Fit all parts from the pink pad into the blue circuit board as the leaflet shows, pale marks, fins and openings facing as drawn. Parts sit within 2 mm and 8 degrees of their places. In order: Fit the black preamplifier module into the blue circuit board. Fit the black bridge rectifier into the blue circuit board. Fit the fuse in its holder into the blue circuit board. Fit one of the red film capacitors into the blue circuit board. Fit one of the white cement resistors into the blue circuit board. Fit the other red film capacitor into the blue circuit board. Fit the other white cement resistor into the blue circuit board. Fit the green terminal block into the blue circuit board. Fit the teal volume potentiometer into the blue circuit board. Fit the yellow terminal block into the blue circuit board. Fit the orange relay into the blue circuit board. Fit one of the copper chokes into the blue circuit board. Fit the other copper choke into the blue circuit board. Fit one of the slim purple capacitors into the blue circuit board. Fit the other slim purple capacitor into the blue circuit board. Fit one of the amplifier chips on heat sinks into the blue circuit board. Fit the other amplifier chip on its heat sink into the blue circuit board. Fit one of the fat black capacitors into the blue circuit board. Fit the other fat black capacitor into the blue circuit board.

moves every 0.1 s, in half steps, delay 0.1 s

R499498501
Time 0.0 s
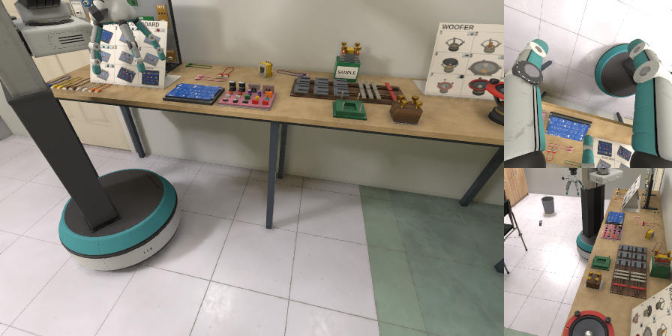C539 R418548424500600500432500574158t500410647i585472647m553573647r447573647l415472647e351428475

B500497500
B500490500
B500480500
B500470500
B500461500
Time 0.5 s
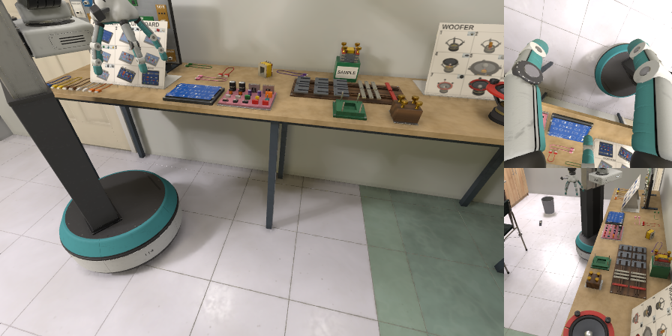C539 R424548417500600500432500574158t500410647i585472647m553573647r447573647l415472647e357428469

B500453500
B500447499
B500443499
B500440500
B500438500
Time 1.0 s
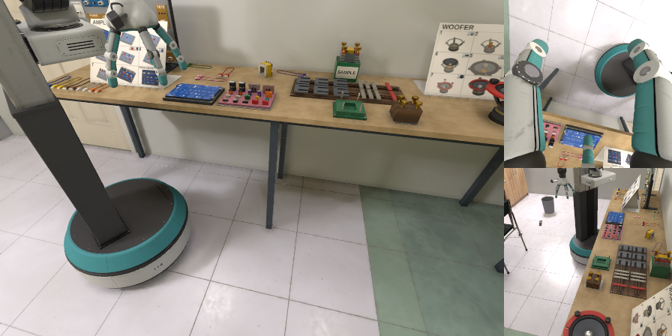C539 R442548397500600500432500574158t500410647i585472647m553573647r447573647l415472647e376428448

R500500500 B500439499
B500441499
B500445500
B500451500
B500458500
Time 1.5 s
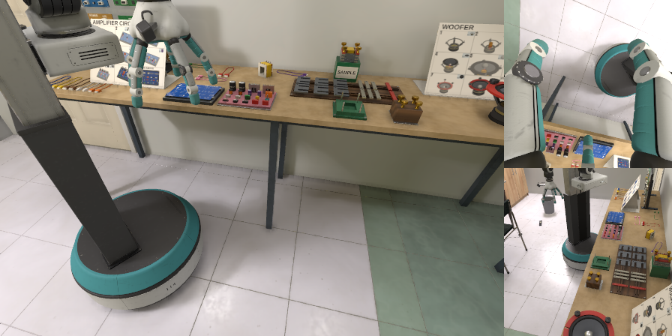C539 R463548374500600500432500574158t500410647i585472647m553573647r447573647l415472647e397428426

B500466500
B500475500
B500485500
hold
hold
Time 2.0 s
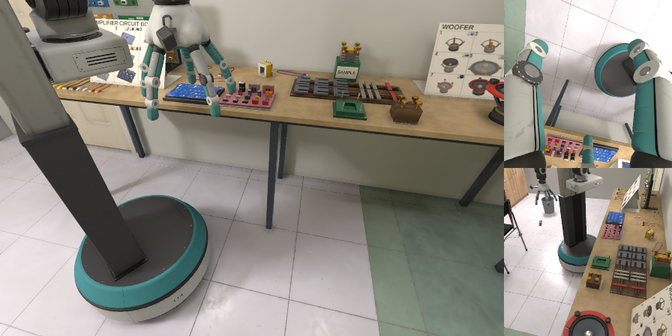C539 R471548365500600500432500574158t500410647i585472647m553573647r447573647l415472647e404427417

B500500500
Ri502499499l498499499
Ri510497495l490497495
Ri519494489l481494489
Ri518494489l482494489
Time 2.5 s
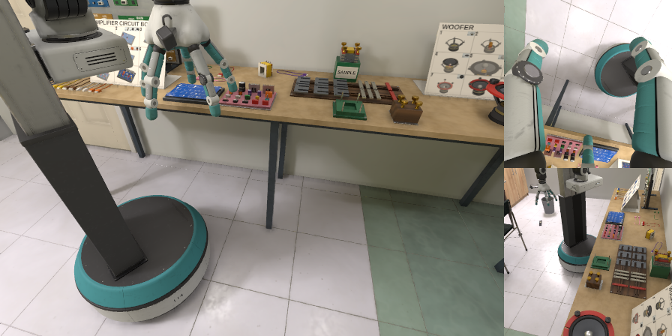C539 R471548365500600500432500574158t500410647i594469643m553573647r447573647l406469643e405428417

Ri516495489l484495489
Ri512496490l488496490
Ri507498494l493498494
Ri505499496l495499496
hold
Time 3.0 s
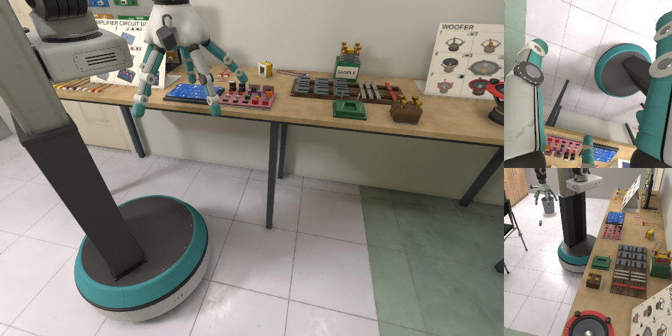C539 R471548365500600500432500574158t500410647i611464630m553573647r447573647l389464630e405428417

R500498508t500504500m498497500r502497500
R502498521500502500500t500507500m496494500r504494500
R507500542500504500500t500510500m494492500r506492500
R510500568500506500500t500510500m494491500r506491500
R517498593500508500500t500509500m497496500r503496500
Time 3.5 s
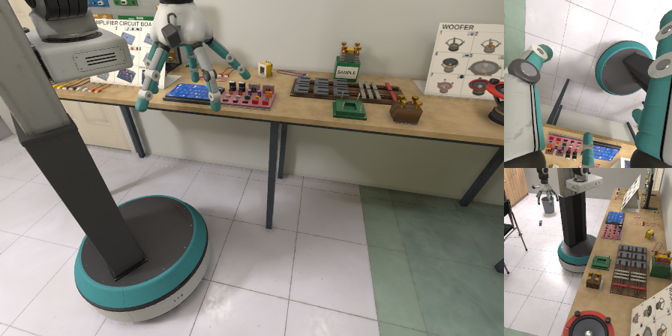C539 R473548376500600500435500576140t500422647i613464629m546563647r454563647l387464629e404426420

R519498611500510500500t500506502i498500502m496494502r504494502l502500502
R520498621500510500500t500494500i500499500m500500499r500500499l500499500
R519498623501510499500t500496499m498498499r502498499
R520500621501510499500t500500499
R520500621501510499500t500505499
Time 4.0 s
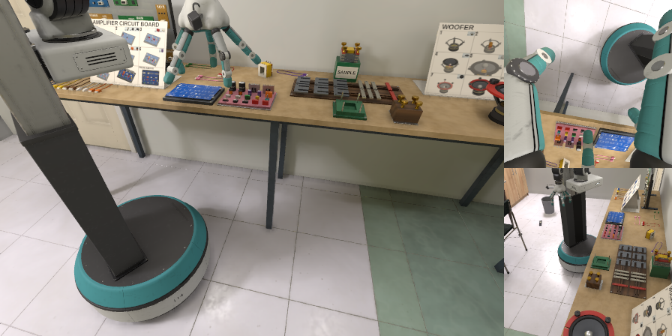C539 R478548405500600499442501581135t500422647i613463629m544560647r456560647l387463629e400424430

R522500622501510501500t500516501i498501502m493490501r507490501l502501502
R520498621501510501500t500502500i500501500m501500500r499500500l500501500
R522498620503512500500m501501500r499501500
R522500620501512499500t500494499i501500499l499500499
R523500621501510499500
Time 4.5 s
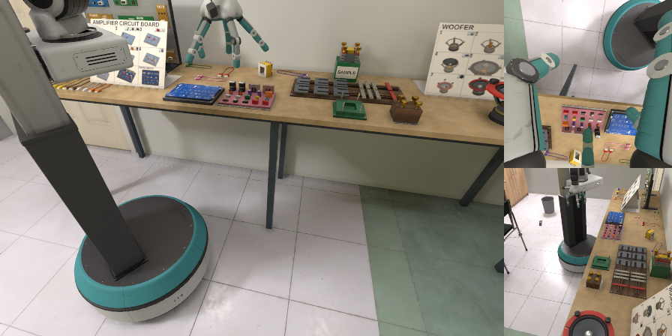C539 R484548438500600499451501587130t500426647i613464629m543559647r457559647l387464629e402424437

R522500622503510500500
R520500621503510500500
R522504620503510500500
R523514621503510500500
R523530621501510499500
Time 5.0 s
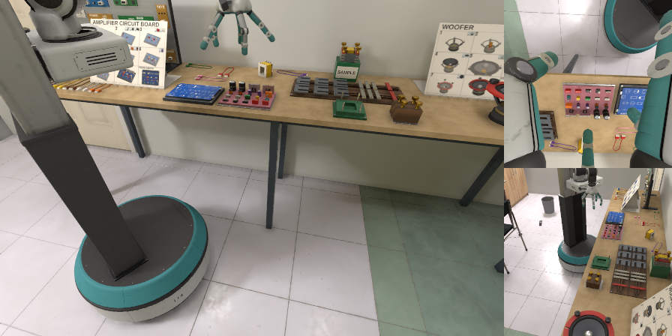C539 R489550471500600499459500591131t500426647i613464629m543559647r457559647l387464629e411428446

R522550617501510499500
R520568607503510500500
R515580586503508500500
R512584563501506499500
R507578537
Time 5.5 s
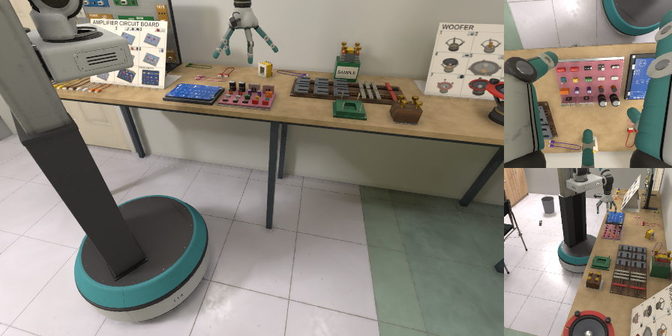C539 R494568497500600499467501594131t500426647i613464629m543559647r457559647l387464629e426439461

R503568514
R500550500
R500532497
R500516497
hold
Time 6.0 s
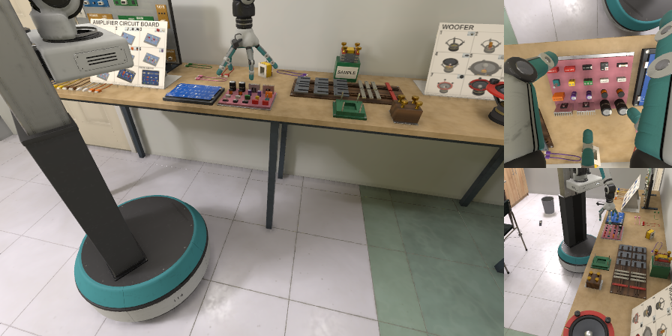C539 R494580499500600500467500594131t500426647i613464629m543559647r457559647l387464629e432445465

hold
R500498497
hold
hold
R498496496
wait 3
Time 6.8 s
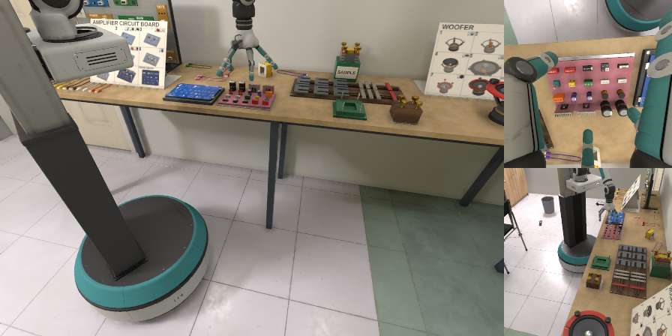C539 R494580499500600500467500594131t500426647i613464629m543559647r457559647l387464629e432444465

R499504499500502500500t500504500m499498500r501498500
R499510499500504500500t500508500m497496500r503496500
R500514497500506500500t500511500m495493500r505493500
R500516497500508500500t500510500m493491500r507491500
R498518496500512500500t500507500m493491500r507491500
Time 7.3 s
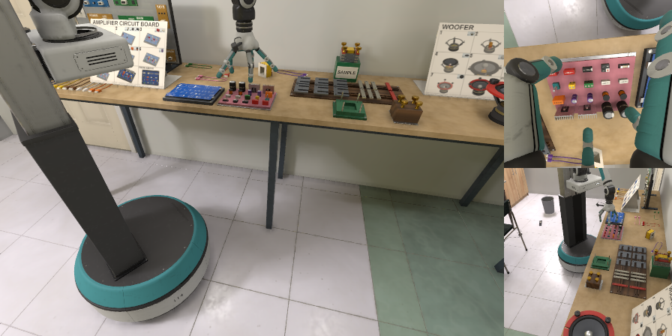C539 R495584499500600499472501596111t500438647i613464629m538552647r462552647l387464629e433446466

R498518496500514500500t500504500m493490500r507490500
R498516496500512500500t500504500m493490500r507490500
R498516496500512500500t500505500m493490500r507490500
R498516496500514500500t500507500m493490500r507490500
R498514496501514499500t500508500m493490500r507490500
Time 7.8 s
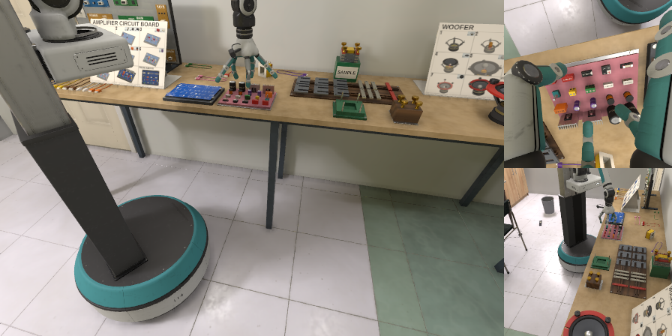C539 R494588498500600499483501599086t500444647i613464629m529539647r471539647l387464629e436449467

R498512496501512499500t500510500m493490500r507490500
R498512496500512500500t500510500m493490500r507490500
R498512496500512500500t500511500m493490500r507490500
R497512497500512500500t500511500m493490500r507490500
R497510497500514500500t500512500m493490500r507490500
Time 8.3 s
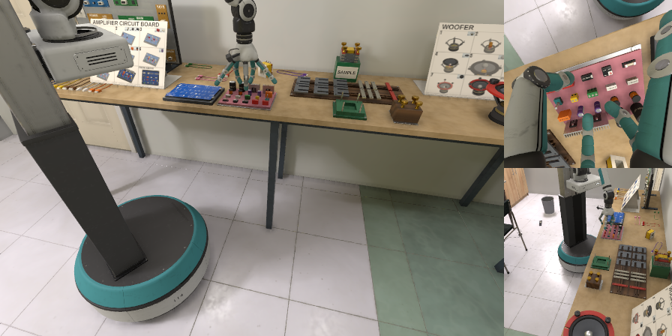C539 R494592497500600500495500600052t500460647i613464629m519525647r481525647l387464629e437450467

R498510496500514500500t500511500m493490500r507490500
R498510496500512500500t500511500m493491500r507491500
R498510496500512500500t500511500m496495500r504495500
R500510497500512500500t500512500m497497499r503497499
R498510496500514500500t500504499m497496498r503496498
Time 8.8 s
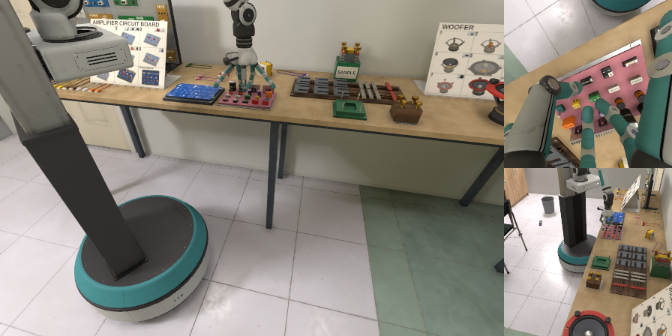C539 R494595497500600499508501600022t500479647i613464629m510514647r490514647l387464629e439452468

R498510496501514499500t500511493i496501503m492489493r508489493l504501503
R498510496501512499500t500502500i500499500m500499500r500499500l500499500
R498510496500512500500i501500499m502502501r498502501l499500499
R498508496500512500500t500498504m503505503r497505503
R500508497500510500500t500502499i499500500m499499499r501499499l501500500
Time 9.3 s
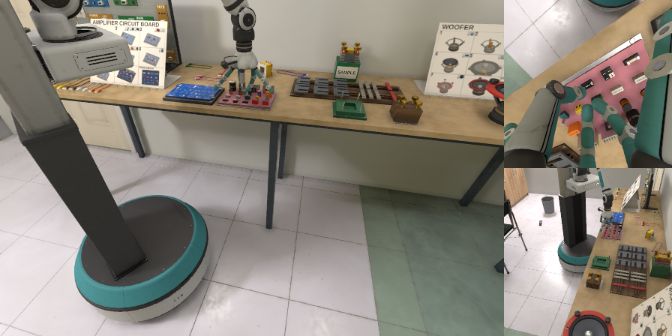C539 R494598496500600500519500598017t500482646i612464630m509512646r491512646l388464630e440454468

R499510499500508500500t500512493i498501502m493491494r507492494l502501502
R499510499t500501500i502499498m500501500r500501500l498499498
R499508499i502499498m502504502r498504502l498499498
R499508499i504499496l496499496
R499508499i504499496
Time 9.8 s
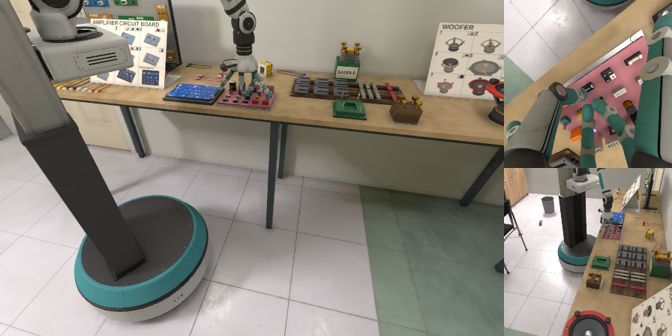C539 R494601496500600499523500597016t500484646i610464632m509513646r491513646l390464632e441455469

R499508499l496499496
R499508499
R500508497
R500506497
hold
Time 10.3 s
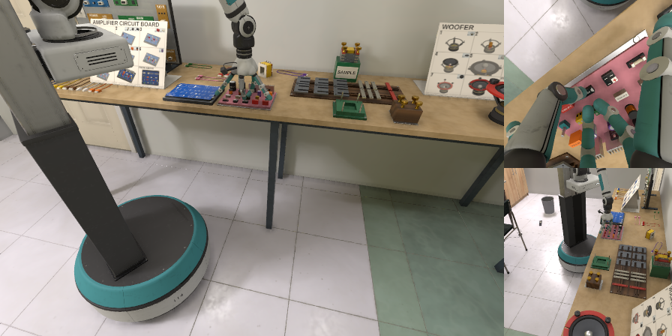C539 R494604496500600499522500597017t500483646i610464632m510513646r490513646l390465632e442457469

R499500499
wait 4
R499506499
R500516497500502500500
R500518497
R499514499t500501500i503499497m499499500r500499500l497499497
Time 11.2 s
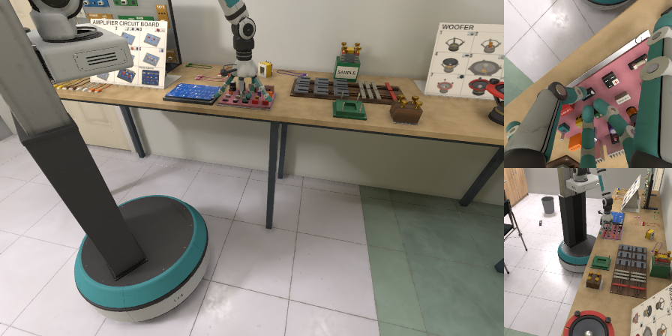C539 R494606496500600499523501597017t500483646i610464632m510513646r490513646l390465632e444459470

R499508499t500505500m498496500r502497500
hold
Rt500505500m497496500r503496500
Rt500501499m499499499r501499499
Rt500504497i500500499m498497498r502497498l499500499
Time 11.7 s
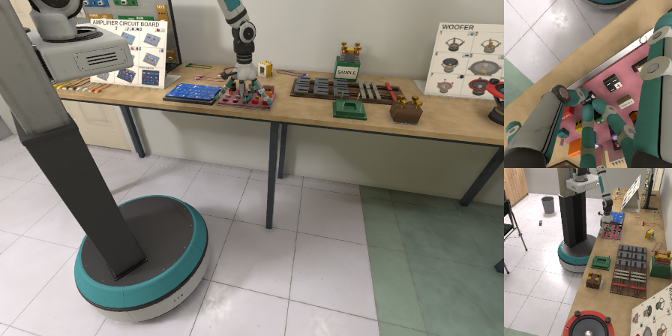C539 R494608496500600499523501597012t500486647i610464631m508511647r492512647l390464632e444460470

Ri498500502m498497497l502500502
Rt500506497i497501503m497496498r502496498l504501503
Ri497501502m498496498l503501503
R499496499
R499488499t500505498i498501501l504501503
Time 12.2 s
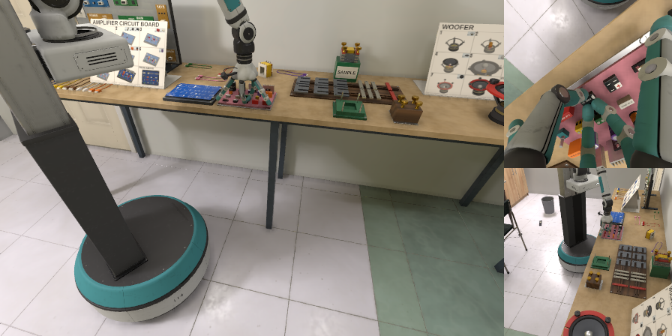C539 R494608496500600499523501597011t500487646i604466637m508511647r492511646l394466635e444460470

R499482499
R499478499
R499470499i503499497l502501502
R499454499
R493434502501498501500
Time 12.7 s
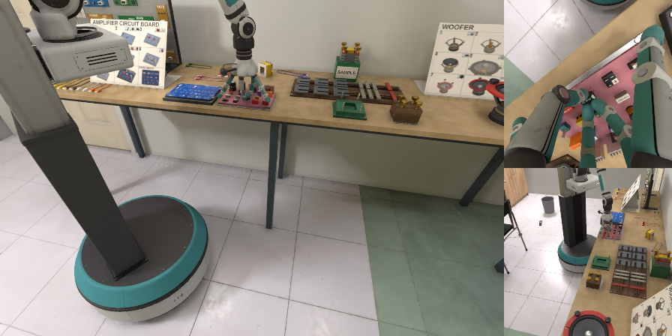C539 R494600496500600499523500597011t500487647i600468640m508511647r492511646l397467638e441455469

R479418508501494501500l499499499
R461410518500486500500
R441408527500478500500
R422414536500470500500
R408426542500464500500
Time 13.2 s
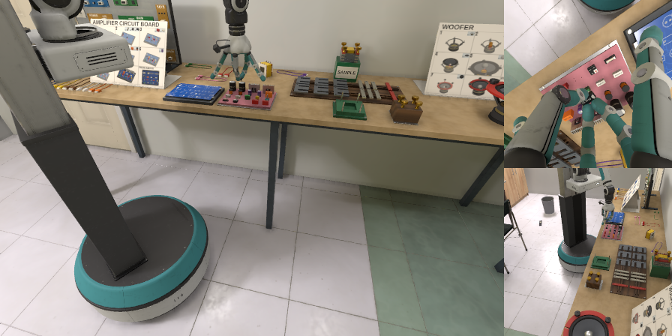C539 R482578502501600500507500600011t500487647i600468640m508511647r492511646l398466638e424439465

R399446545499462501500
R398464547500460503500
R398480547500460503500
R398492547501460501500
R408498542501464501500
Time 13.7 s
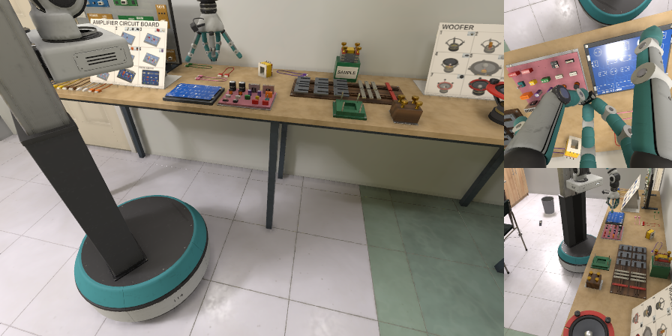C539 R457569513500600500475501597011t500487647i600468640m508511647r492511646l398466638e407431465

R423500535500470500500
R443498526500478500500
R461498515501486501500
R480498506501492501500
hold
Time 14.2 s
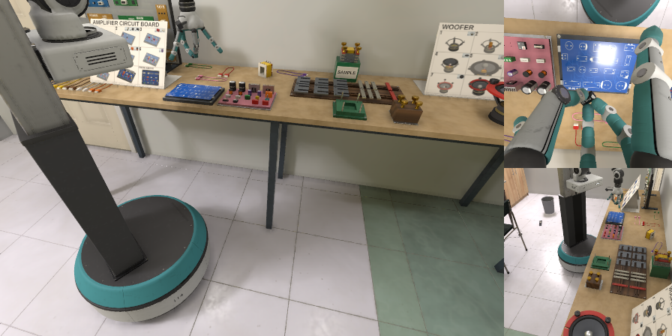C539 R440569521501600500454501589011t500487647i600468640m508511647r492511646l398466638e401430467

R499500499
hold
hold
hold
R498498496501512501500m499495498r501496498
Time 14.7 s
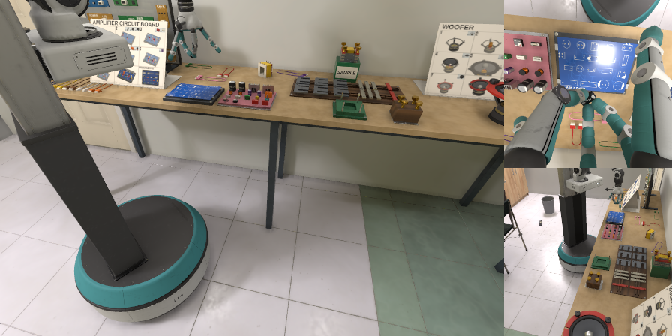C539 R440569522500600500453500588011t500487647i600468640m508511647r492511646l398466638e401430467

R500498494501526501500
R498498493500550500500
R497498492500572500500
R496498493500590500500
R497498492500600500500
